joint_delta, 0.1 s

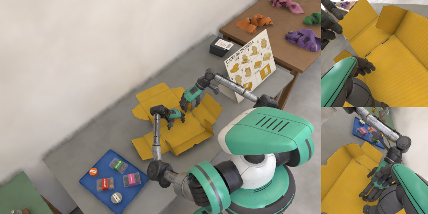R joints 72 25 -49 81 89 -84 -43, 538 -21 170, 0 6 -100, 0 100 6, 56, tips 15 11 125, 21 83 126, 4 83 125, -12 83 122, -27 86 110. L joints 57 21 -40 73 73 -82 -56, 564 66 37, 1 2 -100, -7 100 1, 82, tips 16 0 125, 21 -96 125, 4 -97 126, -12 -99 122, -28 -99 105. Torso joints 232. Base. Camera -263 486 1378, 58 -23 -78, -46 -89 -7

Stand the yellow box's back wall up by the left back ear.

R492490488495489507496520t500487500i500513500m500512500r500512500l500509497 L531527527495529454490490t499497499i500506500m500508499r500508500l500506503 B500500500
